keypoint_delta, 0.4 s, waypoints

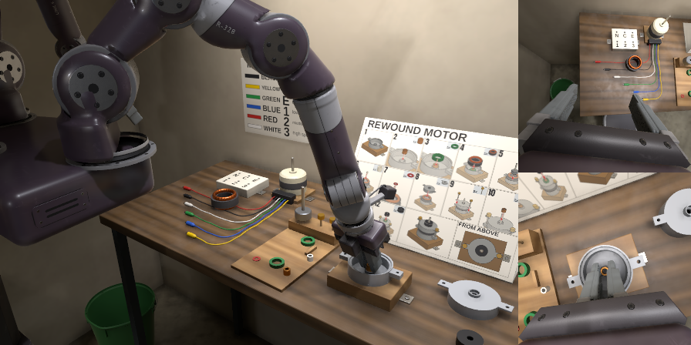R 204 512 751, 32 90 29, 68 0 -73, 15. L -375 278 1151, 39 87 31, 64 -1 -77, 94. Base. Camera 571, -2 37 93, 100 5 0

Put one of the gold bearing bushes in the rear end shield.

R500504499509500490489500511 L500500500 B500500500
